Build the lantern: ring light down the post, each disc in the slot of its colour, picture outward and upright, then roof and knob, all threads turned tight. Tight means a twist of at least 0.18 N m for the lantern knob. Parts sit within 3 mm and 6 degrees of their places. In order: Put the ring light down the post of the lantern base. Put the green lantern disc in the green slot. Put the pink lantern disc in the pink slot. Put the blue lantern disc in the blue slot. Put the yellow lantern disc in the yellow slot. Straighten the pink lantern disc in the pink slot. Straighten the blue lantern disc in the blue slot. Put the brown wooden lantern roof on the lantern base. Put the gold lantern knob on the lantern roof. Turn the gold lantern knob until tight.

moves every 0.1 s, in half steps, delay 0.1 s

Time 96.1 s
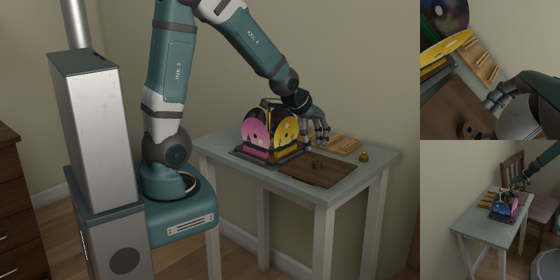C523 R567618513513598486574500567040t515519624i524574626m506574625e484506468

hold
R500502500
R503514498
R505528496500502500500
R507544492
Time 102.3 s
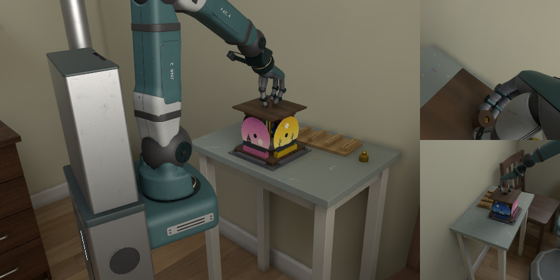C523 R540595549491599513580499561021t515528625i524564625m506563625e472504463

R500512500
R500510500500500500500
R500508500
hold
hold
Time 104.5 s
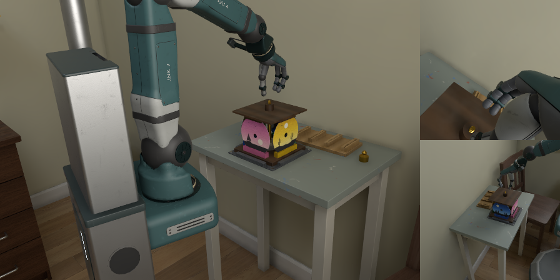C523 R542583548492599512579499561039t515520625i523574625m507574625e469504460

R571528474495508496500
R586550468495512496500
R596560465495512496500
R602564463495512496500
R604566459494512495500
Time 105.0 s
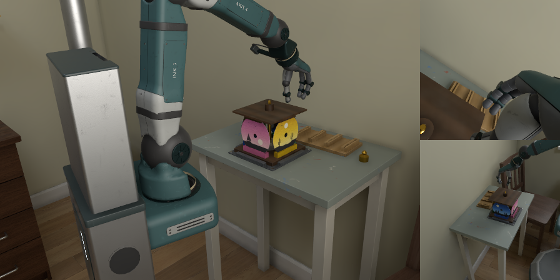C523 R563594541496600507584500554039t515520625i523574625m507574625e482506470

R604566459494510495500
R604566459494510495500
R604566459495508496500
R603564460495508496500
R591558464495506496500
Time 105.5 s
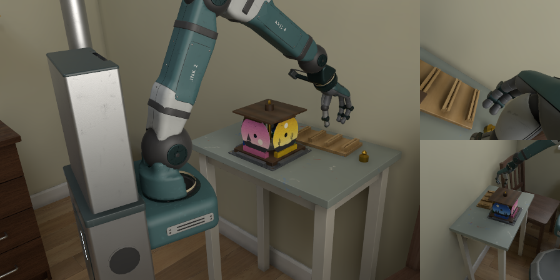C523 R588610532499600502589500546039t515520625i523574625m507574625e500511477

R579550468495504496500
R556534478
R534522485498502497500
R516510491
hold
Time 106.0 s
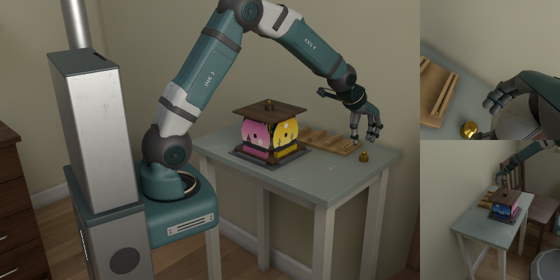C523 R606621526500600498590501543039t515520625i523574625m507574625e515520480

hold
hold
R500514500
R500530500
R500546500
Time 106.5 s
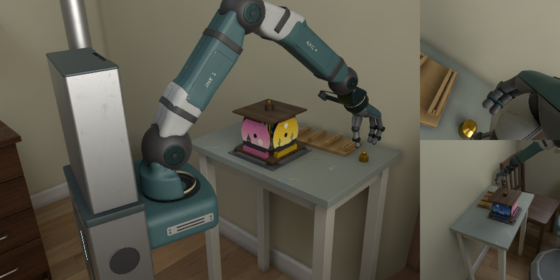C523 R607624525501600498590500543039t515520625i523574625m507574625e516521480

R502552499t500506500i500496500m500495500
R502544499
R500530500i500496500
Rt500505500i500496500m500495500
R499504498t500505500i500496500m500495500
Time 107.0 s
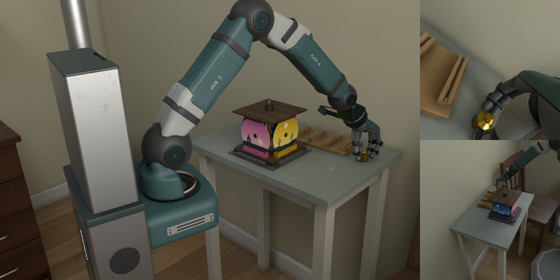C523 R607634525501600498590500543028t515526625i523570625m507569625e521525483

Rt500502500i500496500m500495500
R500500500t500499500i500496500m500498500
Ri500495500m500501500
Ri500495500m500501500
Rt500505499i500500499m500498500
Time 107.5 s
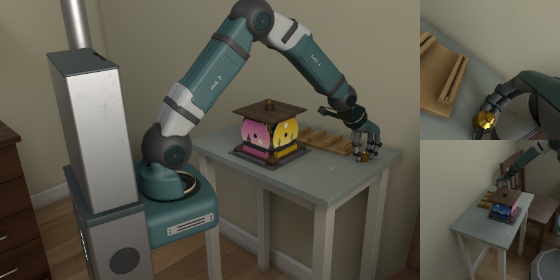C523 R607634525501600498590500543024t515526625i524564626m507566625e521525483

Rt501510498i500499499m500495499
R500498500t501515497i499497499m500493498
R500488500t501510497m500496498
R496476501t501509498i499495499m499495498
R484460505500498500500t501508498i500494498
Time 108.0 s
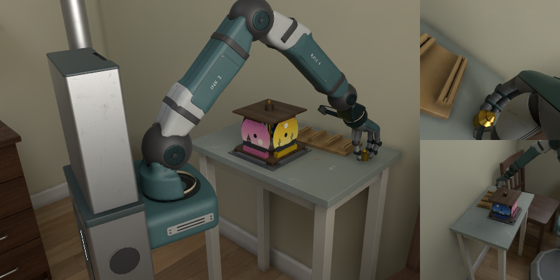C523 R607633525501600498590500543021t515529624i523565626m507565625e520525482

R468446511500496500500
R452430519500494500500t501510497
R440418523500492500500t501512497i499494499m500495498
R434410525500490500500t501513497m500494498
R430410527500488500500
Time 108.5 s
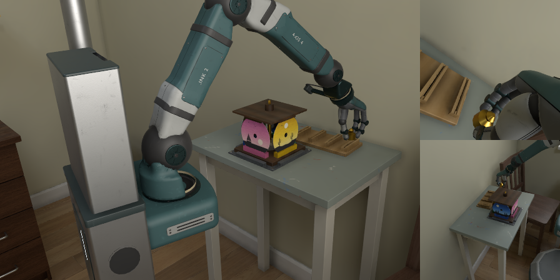C523 R594613530501600499587499549020t515529624i524565625m506564625e504513478

R426412528500488503500i499493498
R420418530500488503500
R414428535500484500500
R406438538500482500500
R397450540500480503500
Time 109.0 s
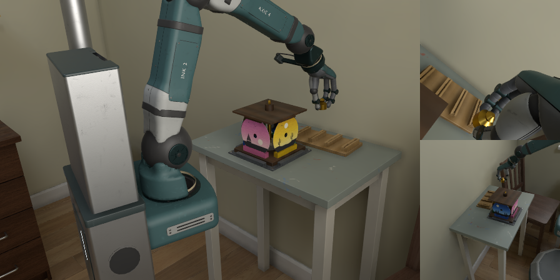C523 R571592538502600499580499560020t515529624i524564625m506564625e484506470

R394462542500480503500
R394476542501478502500
R398488541500478500500
R412496536500480503500
R432502529500484503500
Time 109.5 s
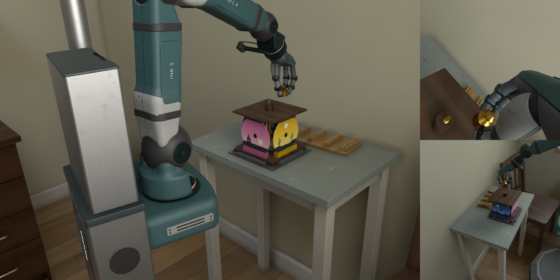C523 R545586547501600499566500575020t515529625i524564625m506564625e472504462

R459510518
R480516510500496500500
R492512506500498500500
hold
hold
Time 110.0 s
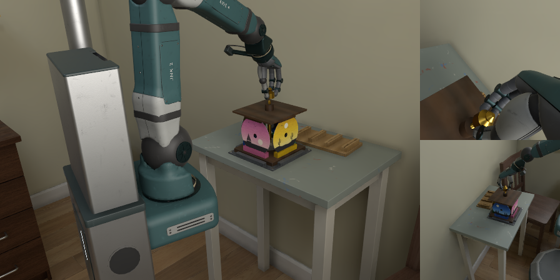C523 R540589549501600499563500578020t515529625i524564625m506564625e471504462

hold
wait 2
R499504498501504504500
R499510498502510506500
R500512497502508506500
R500512497502504503500
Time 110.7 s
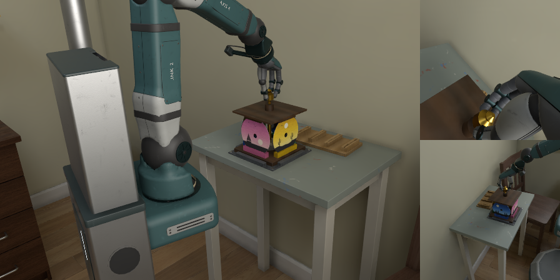C523 R540590549498600500566501575020t515529625i524564625m506564625e472504463

R500512500501502502500
R500512500501502502500
R502508499505508504500
R502502499509518508500
R502504496516532515500
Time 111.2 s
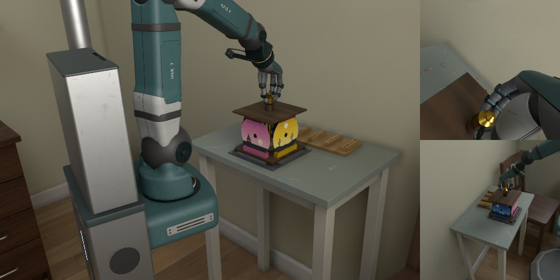C523 R540592549494600504572501569019t514529624i524564625m506563625e472504463

R504504495524542519500
R502504493530548520500t502513496i498493498m500496499
R501506492534548519500
R500506493535544516500
R500504493532536513500
